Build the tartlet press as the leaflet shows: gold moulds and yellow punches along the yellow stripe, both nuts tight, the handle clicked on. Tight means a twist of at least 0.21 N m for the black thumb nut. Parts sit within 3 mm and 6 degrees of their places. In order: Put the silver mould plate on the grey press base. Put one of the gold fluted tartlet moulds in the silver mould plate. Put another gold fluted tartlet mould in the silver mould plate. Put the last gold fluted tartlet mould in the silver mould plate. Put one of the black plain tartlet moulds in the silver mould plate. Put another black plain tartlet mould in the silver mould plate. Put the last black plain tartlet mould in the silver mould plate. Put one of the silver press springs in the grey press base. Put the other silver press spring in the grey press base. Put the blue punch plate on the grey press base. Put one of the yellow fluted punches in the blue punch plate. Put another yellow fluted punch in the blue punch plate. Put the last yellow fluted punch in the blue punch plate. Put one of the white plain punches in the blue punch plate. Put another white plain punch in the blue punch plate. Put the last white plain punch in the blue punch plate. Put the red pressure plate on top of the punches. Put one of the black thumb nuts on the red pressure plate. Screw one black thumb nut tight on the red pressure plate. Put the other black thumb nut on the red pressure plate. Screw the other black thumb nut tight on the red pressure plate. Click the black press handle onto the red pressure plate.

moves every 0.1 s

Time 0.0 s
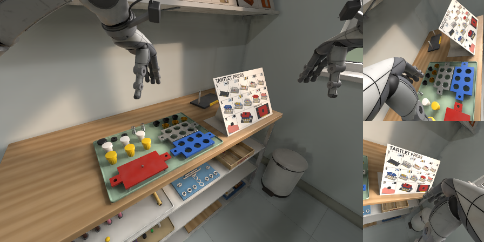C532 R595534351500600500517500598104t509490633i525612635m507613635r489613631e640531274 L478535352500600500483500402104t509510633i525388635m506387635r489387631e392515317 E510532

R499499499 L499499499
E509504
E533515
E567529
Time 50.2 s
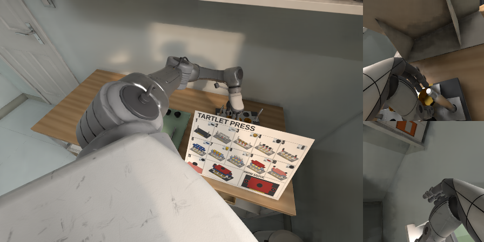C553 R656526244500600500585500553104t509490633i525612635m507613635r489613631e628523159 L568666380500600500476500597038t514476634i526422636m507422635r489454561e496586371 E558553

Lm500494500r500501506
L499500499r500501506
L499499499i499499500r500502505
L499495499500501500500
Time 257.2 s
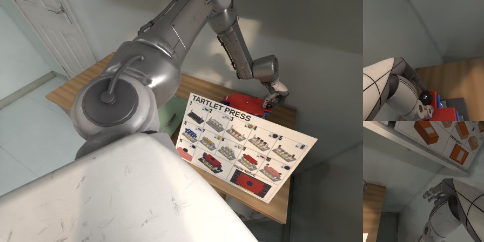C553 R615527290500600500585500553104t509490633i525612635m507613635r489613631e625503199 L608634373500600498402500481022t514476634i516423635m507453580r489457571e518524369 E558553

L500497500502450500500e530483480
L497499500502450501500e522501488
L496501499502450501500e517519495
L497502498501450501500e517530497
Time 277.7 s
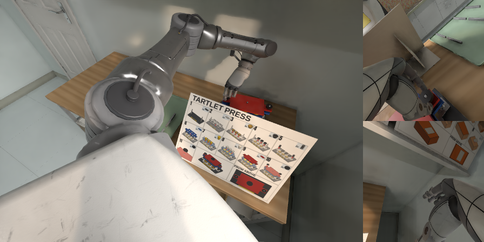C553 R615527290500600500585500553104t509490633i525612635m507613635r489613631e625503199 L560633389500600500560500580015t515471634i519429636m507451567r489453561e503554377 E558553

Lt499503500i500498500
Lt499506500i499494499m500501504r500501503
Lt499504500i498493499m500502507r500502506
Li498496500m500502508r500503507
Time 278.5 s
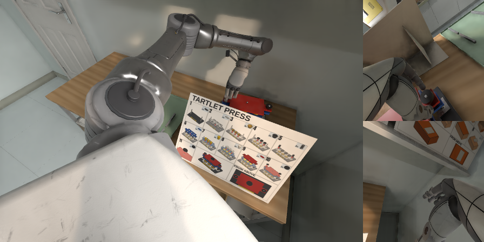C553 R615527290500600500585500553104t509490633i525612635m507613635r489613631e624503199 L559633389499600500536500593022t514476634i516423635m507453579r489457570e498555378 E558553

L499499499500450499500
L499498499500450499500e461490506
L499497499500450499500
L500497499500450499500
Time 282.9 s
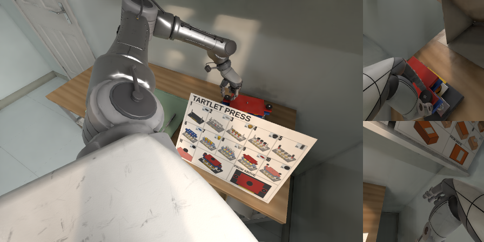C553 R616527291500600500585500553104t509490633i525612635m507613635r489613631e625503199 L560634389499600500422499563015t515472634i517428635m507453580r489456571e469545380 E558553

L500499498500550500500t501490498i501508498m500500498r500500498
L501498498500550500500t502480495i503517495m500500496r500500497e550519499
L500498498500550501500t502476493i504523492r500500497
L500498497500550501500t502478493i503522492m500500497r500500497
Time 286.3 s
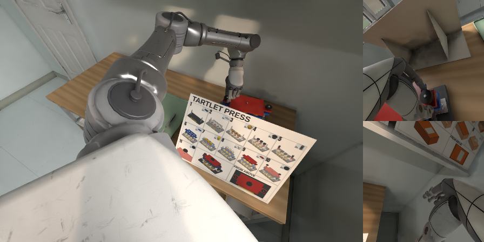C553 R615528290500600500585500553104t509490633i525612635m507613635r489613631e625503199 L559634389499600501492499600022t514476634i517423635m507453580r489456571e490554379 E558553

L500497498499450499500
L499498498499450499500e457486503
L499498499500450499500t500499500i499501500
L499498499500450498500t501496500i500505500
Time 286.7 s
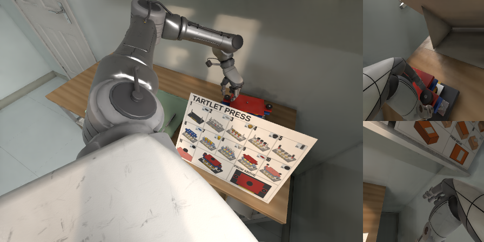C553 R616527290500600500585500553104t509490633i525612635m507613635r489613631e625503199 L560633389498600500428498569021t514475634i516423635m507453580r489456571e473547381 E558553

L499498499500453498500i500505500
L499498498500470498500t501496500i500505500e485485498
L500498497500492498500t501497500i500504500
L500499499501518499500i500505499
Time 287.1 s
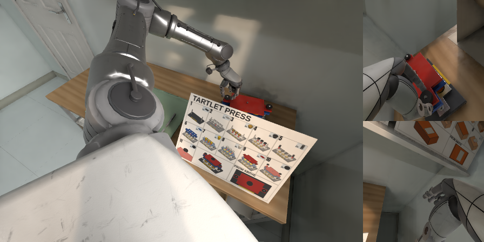C553 R616527290500600500585500553104t509490633i525612635m507613635r489613631e625503199 L560633389500600500410500544015t515472634i516428636m507453580r489456571e465541380 E558553

L500499499500538500500t501487497i502513496m500500498r500500498
L500499498500548500500t502479493i504522492m500500496r500500497e537524503
L500499498499550500500t501480494i503521493r500500497
L500498498500550500500t502479493i503522492m500500497r500500497
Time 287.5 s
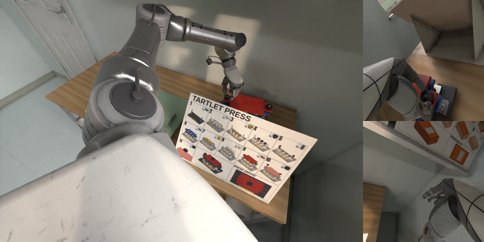C553 R616527290500600500585500553104t509490633i525612635m507613635r489613631e625503199 L560633389501600500458500591011t515469633i517430635m507453576r489456568e476549380 E558553

L499498498500550501500t502478493i503524492m500500497r500500497e550516496
L499498498500550501500t501479493i503523492m500500497r500500497
L500498498500550501500t501480494i503521493m500500497r500499497
L500498499501550501500t501483495i503519494m500500497r500499497e544507491
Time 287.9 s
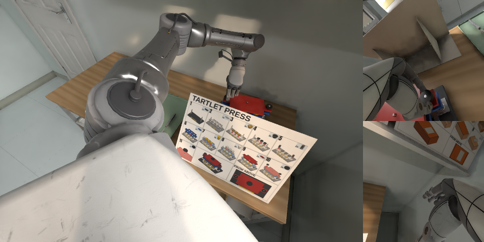C553 R615527290500600500585500553104t509490633i525612635m507613635r489613631e624503199 L559633389501600499528501596011t515469634i516430635m507453572r489456564e493555379 E558553

L500498499501547502500t500488497i502513496r500500498
L500498499501530502500t500496499i501505499m500500501r500501501
L500498499501512501500t500501500i500501500m500500502
Li500500499r500500502
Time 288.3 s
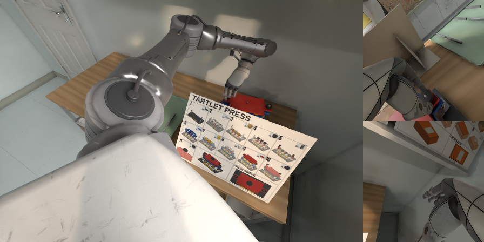C553 R615527290500600500585500553104t509490633i525612635m507613635r489613631e624503199 L559633389500600499560500580013t515469634i516429636m507453572r489456564e502555377 E558553

Lt500501500i500500499
Lt500501500
Lt499503500i500498500
Lt499505500i500496500m500500502r500500502
Li500495500m500501504r500501504
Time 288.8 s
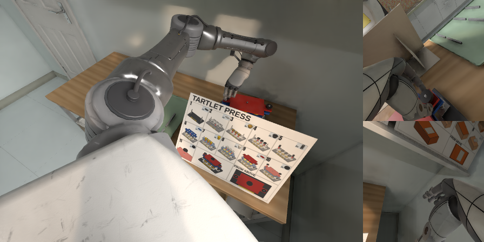C553 R615527290500600500585500553104t509490633i525612635m507613635r489613631e624503199 L559633389500600500560500580018t515473634i516426635m507453573r489456566e502555377 E558553

L499499498i500497500r500500504
L499499498500497500500m500501504r500500503
L499499498500480500500m499500503r500500502
L499499499500462500500r500500502e483498504
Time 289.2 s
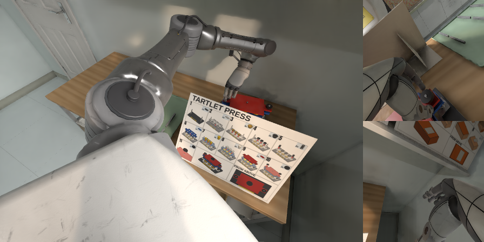C553 R615527290500600500585500553104t509490633i525612635m507613635r489613631e624503199 L560633389500600500556500583021t514475634i516423635m507454578r489456570e501555377 E558553

L498499500500452500500m500499502
L499498499500450500500
L499498498500450499500e460492506
L499498498500450499500
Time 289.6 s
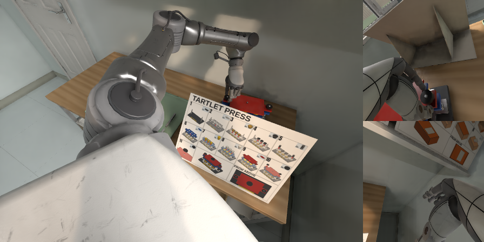C553 R615527290500600500585500553104t509490633i525612635m507613635r489613631e625503199 L560633389499600500483499599022t514475634i516422635m507453580r489456571e486552380 E558553

L498498499500450499500
L499498499500450499500e460483501
L499499499500450498500t501496500i500504500
L499498499500453498500
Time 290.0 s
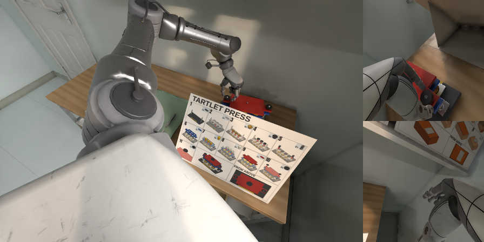C553 R616528290500600500585500553104t509490633i525612635m507613635r489613631e625503199 L560634389498600500428498569021t514475634i516422635m507453580r489456571e469545380 E558553

L498498498500470498500
L499498498500492498500t500497500i500503500
L500500498500518499500i500503500e514509502
L500500499500538500500t500502500i500504500
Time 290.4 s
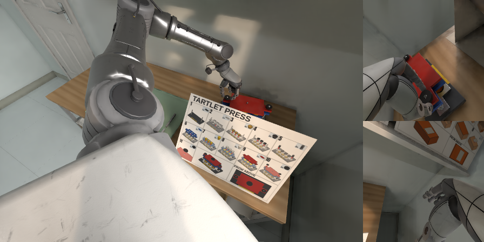C553 R616527291500600500585500553104t509490633i525612635m507613635r489613631e625503199 L560634390499600500413499550014t515471634i516427635m507453580r489456571e466543380 E558553

L501498498500548500500t500497499i500504499
L500498498500550500500t501486497i502513497m500500497r500500497
L500499498500550500500t502477493i503521493e550519499
L500498498500550501500t502476493i504523492m500500496r500500497
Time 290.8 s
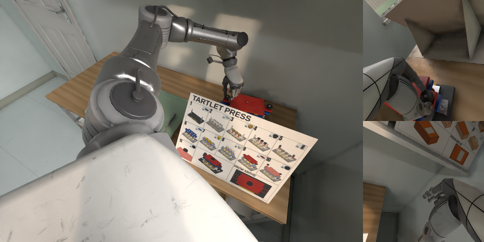C553 R616527290500600500585500553104t509490633i525612635m507613635r489613631e625503199 L560633389501600500466500594011t515469633i516430635m507453578r489456569e481551380 E558553

L500499498500550501500t502477493i504523492m500500497r500500497
L500499498500550501500t502477493m500500497r500500497e549513492
L499499498501550502500t502478493i503522493m500500497r500500497
L499499498501547502500t501484495i501516495
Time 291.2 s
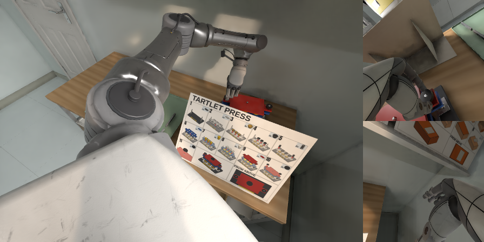C553 R615527290500600500585500553104t509490633i525612635m507613635r489613631e624503199 L559633389501600499536500593011t515468634i518430635m507453574r489456565e497555378 E558553

L499498498501530501500t500495499i500506499m500500501r500500501
L499499499501512501500t500501500i501500500m500500502e512499496
L499499499i501499500
hold
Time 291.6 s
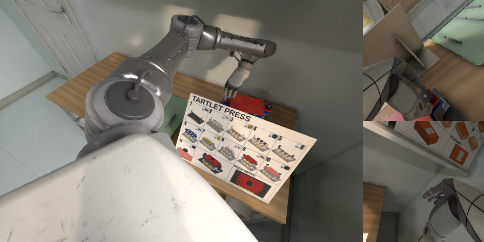C553 R615527290500600500585500553104t509490633i525612635m507613635r489613631e624503199 L559634389500600500560500580014t515470634i517428635m507453575r489456566e502555377 E558553

Lt500501500i500500499
Lt499502500i500498500
Lt499504500i500496500
hold
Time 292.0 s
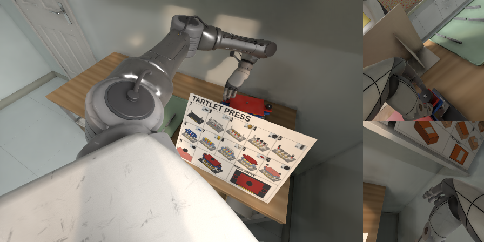C553 R615528290500600500585500553104t509490633i525612635m507613635r489613631e624503199 L559634389500600500560500580017t515472634i517426635m507453575r489456566e502555377 E558553

Lm500500502r500500502
L500498498500497500500t500502500m500500503r500500503
L500499498500480500500i499500500m500500504r500500504
L499499499500462500500
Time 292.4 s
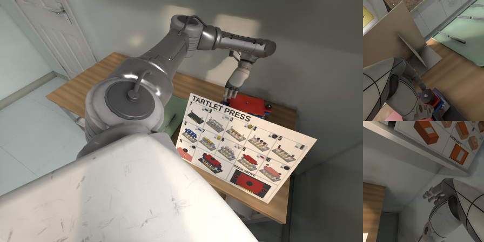C553 R615528290500600500585500553104t509490633i525612635m507613635r489613631e624503199 L560634389500600500550500586021t514475634i517424635m507453578r489456569e501556377 E558553

L498499500500453500500i499499500e472497506
L498498499500450499500r500500501
L499498498500450499500
L499498498500450499500e457488504
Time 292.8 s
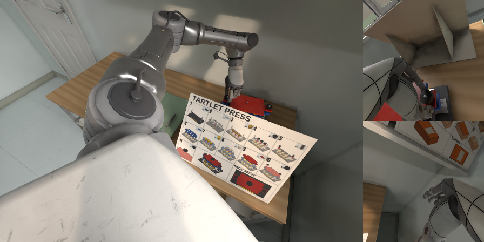C553 R615527290500600500585500553104t509490633i525612635m507613635r489613631e624503199 L559634389499600501492499600022t514476634i516423635m507453580r489456571e486553380 E558553

L499498499500450499500
L499498499500450498500t500499500i500501500m499500501
L499499499500450498500t501496500i500504500e463481498
L499498499500453498500
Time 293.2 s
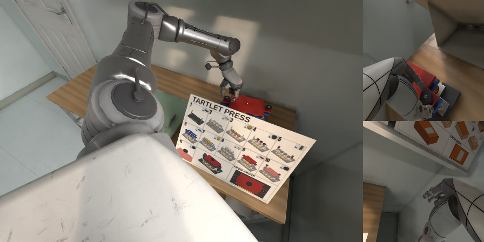C553 R616528290500600500585500553104t509490633i525612635m507613635r489613631e625503199 L560634389498600500422498563020t515474634i516424635m507453580r489456571e469545380 E558553

L499498498500470498500t501496500i500504500
L499497498500492498500i500504500
L499500499500518499500t500500501i500504500
L500500499500538500500t500496499i500505499m500500499r500500499e527521504
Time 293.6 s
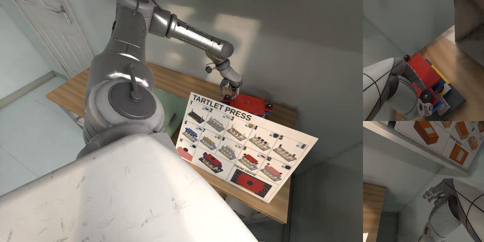C553 R616526291500600500585500553104t509490633i525612635m507613635r489613631e625502200 L560632390500600500413500550014t515471634i517428635m506453580r489456571e466542380 E558553

L501499498500548500500t501486496i502514496m500500497r500500497
L500499498500550500500t502477493i503522493m500500496
L500498498500550500500t502477493i504522492r500500497e549520499
L500498498500550501500t502477493i504523492m500500497r500500497
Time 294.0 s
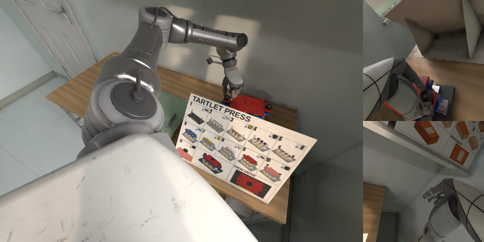C553 R616528290500600500585500553104t509490633i525612635m507613635r489613631e625503199 L560634389501600500466500594011t515469634i517430635m507453576r489456568e480552380 E558553

L500498498500550501500t502478493m500500497r500500497
L499498498500550502500t502479493i502521493m500500497r500500497e550511492
L499498498501550501500t502480494i502519494m500500497r500499497
L499498499501547501500t501485496i501514496r500500498
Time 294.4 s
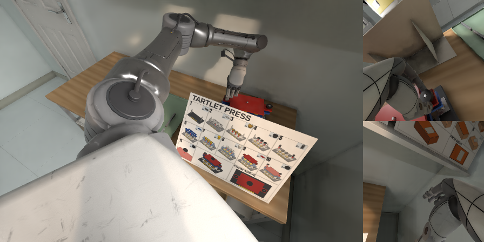C553 R615527290500600500585500553104t509490633i525612635m507613635r489613631e624502199 L559633389501600499528500596011t515469634i518430635m507453573r489456565e497555378 E558553

L500498499501530501500t500495499i500505499m500500501r500500501e524501493
L499498499501512502500t500501500i501500500
Lr500500502
Lt500501500i501500500
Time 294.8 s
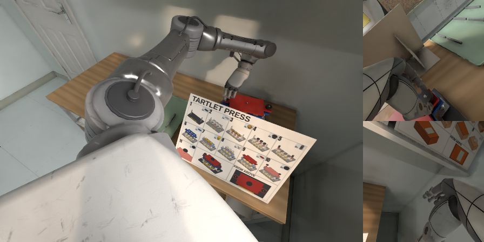C553 R615528290500600500585500553104t509490633i525612635m507613635r489613631e624503199 L559634389500600500560500580014t515471634i518428636m507453573r489456565e502556377 E558553

hold
L500499498t500503500i500498500
Lt499504499i500497499
Li500497499
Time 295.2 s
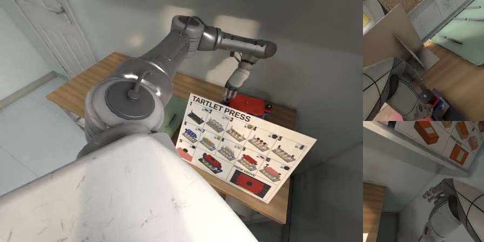C553 R615528290500600500585500553104t509490633i525612635m507613635r489613631e625503199 L559634389499600500560500580018t515474634i518425635m507453574r489456565e503556377 E558553

Lt499502500i499498500m500500503r500500502
Lm500500505r500501504
Lt500501501i499499501m500500505r500500504
Li499499500r500500503
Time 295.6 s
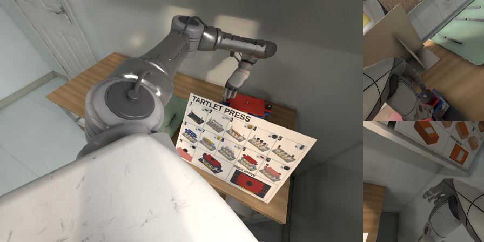C553 R615528290500600500585500553104t509490633i525612635m507613635r489613631e625503199 L559634389499600500560500580021t514475634i517423636m507453578r489457569e503556377 E558553

Lm500500502r500500502
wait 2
L499498499
L499498500500497500500
L499498499500480499500
